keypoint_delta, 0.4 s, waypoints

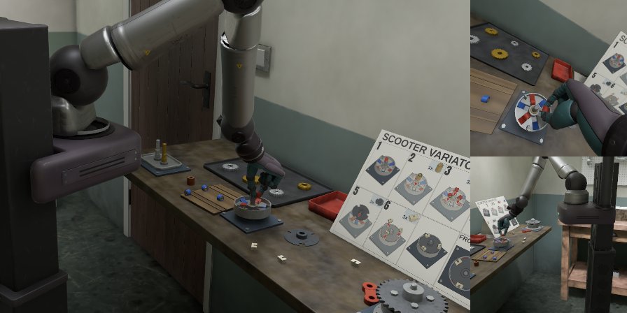R 94 533 1279, -11 98 17, 85 0 53, 2, tips 16 34 124, 16 57 125, 7 45 63, -10 42 56, -22 42 51. Base. Camera 624, 2 33 94, 100 -7 0

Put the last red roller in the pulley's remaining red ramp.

R504512502506502496497502493t501511497i502489496r500500500l501499500 B500500500
